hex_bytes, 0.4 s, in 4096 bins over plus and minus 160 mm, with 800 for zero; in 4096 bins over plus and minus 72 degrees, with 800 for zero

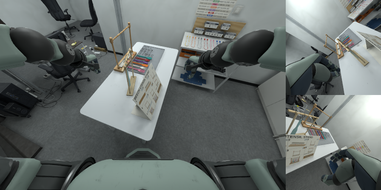R 227 325 366, 1 100 9, 1 -9 100, 48, tips 13 9 104, 20 69 105, 5 70 105, -9 34 55. L -226 321 369, 0 100 9, 1 9 -100, 0, tips 12 -35 104, 20 -41 105, 5 -41 105, -9 -34 51. Base. Head 0 55. Camera 807, 0 82 57, 100 0 0

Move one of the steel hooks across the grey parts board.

7F67FE80180080080066D80080080080080080080080080080080080080A8027FD800800800FFF8008008008008008008008008008008008008863E497F800800
